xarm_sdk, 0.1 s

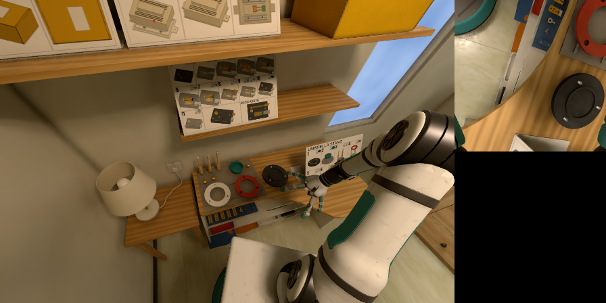R 451 -68 230, -10 45 -89, 99 -3 -12, 158, tips 0 -117 127, 112 -36 129, 70 96 128, -70 96 128, -112 -36 129. Camera 19 201 983, 64 13 -75, 20 -98 0
arm.set_servo_cartesian([450.6, -68.3, 230.5, -172.0, -26.2, 84.9])
arm.set_gripper_position(850)
arm.move_thumb(0.0, -117.0, 127.0)
arm.move_index(111.5, -36.4, 129.2)
arm.move_middle(69.5, 96.1, 128.5)
arm.move_ring(-69.5, 96.1, 128.5)
arm.move_little(-111.5, -36.4, 129.2)

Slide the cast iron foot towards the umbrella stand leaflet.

arm.set_servo_cartesian([482.2, -70.8, 231.6, -177.9, -13.1, 87.9])
arm.move_thumb(0.0, -116.9, 126.4)
arm.move_index(112.5, -36.8, 128.2)
arm.move_middle(69.3, 96.2, 128.3)
arm.move_ring(-69.3, 96.2, 128.3)
arm.move_little(-112.5, -36.8, 128.2)
